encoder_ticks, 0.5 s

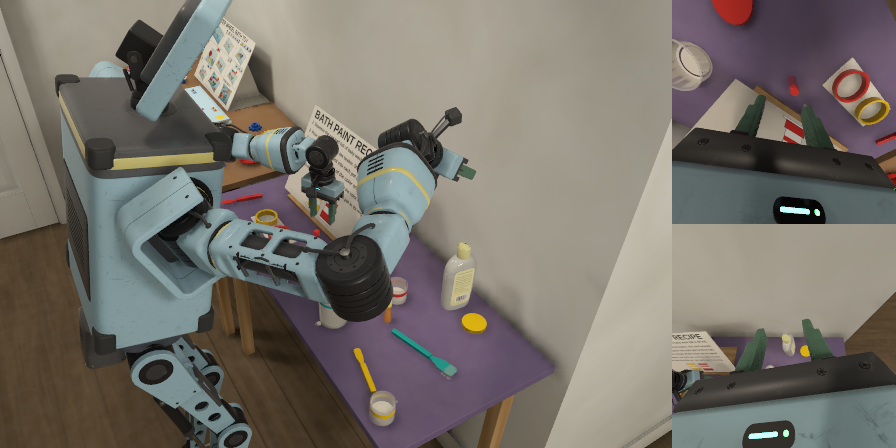R joints 125 67 -98 114 68 -56 -135, 558 -306 487, 80 16 -57, 21 -98 2, 50. L joints 61 21 -59 90 52 -101 82, 469 115 125, -1 0 -100, -47 88 0, 51. Torso joints 500. Base. Camera -165 -1075 1127, 39 69 -61, 87 -49 0
3474,2806,938,3350,2819,1410,508,50,2744,2291,1376,3069,2639,901,2985,51,500,0,0,2048

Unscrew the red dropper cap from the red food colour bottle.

3474,2806,938,3350,2819,1410,508,50,2722,2313,1382,3117,2636,892,3019,51,500,0,0,2048
